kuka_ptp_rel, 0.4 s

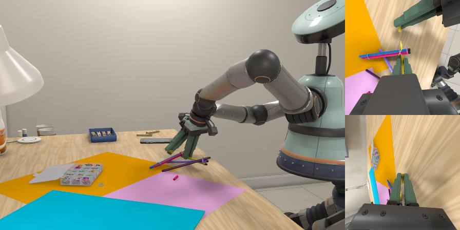R joints 67 -15 -66 62 -129 51 92, 508 279 29, 34 71 -62, -22 -57 -79, 8. L joints -12 120 2 125 103 -43 15, 408 323 34, 36 -15 -92, -38 -93 0, 7. Torso joints 132. Camera -229 1531 417, 49 -85 -17, -87 -50 0

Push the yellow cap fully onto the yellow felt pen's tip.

R: PTP_REL {A1 -0.21, A2 -0.05, A3 -0.22, A4 0.74, A5 -0.66, A6 0.25, A7 0.89}
R: GRIP(0.0)
L: GRIP(0.0)
